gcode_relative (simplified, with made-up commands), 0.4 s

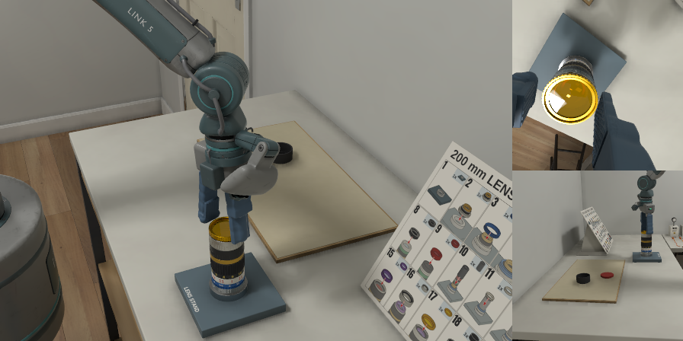R 448 -317 158, 4 -12 -99, 33 -94 12, 63. Base. Camera 172 -1038 757, 33 78 -53, 92 -40 0

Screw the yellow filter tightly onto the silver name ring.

G91 G1 X15.6 Y18.2 Z0.2 A0.2 B-0.2 C47.8 S63.4
